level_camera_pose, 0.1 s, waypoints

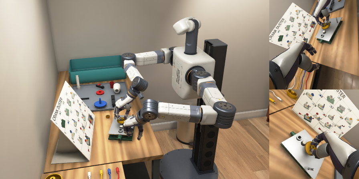R -89 839 1290, -2 100 -4, -97 -3 -22, 12, tips 16 35 124, 24 62 125, 6 62 125, -10 43 55, -22 42 51. L -20 794 1058, 0 100 0, 78 0 -63, 40, tips 15 -20 124, 23 -75 125, 6 -75 125, -10 -41 65, -22 -39 59. Base. Camera 926, -1 45 89, 100 2 0
R478710572498600496403497478012t500500500i500500500m500500500r500500500l500500500 L495698515500600500578500437040t500500500i500500500m500500500r500500500l500500500 B500500500

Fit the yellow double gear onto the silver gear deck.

R478712573498600496403497478000t501511497i499495499m500496498r500499500l501500500 L495698515499600501578501438040l500500499
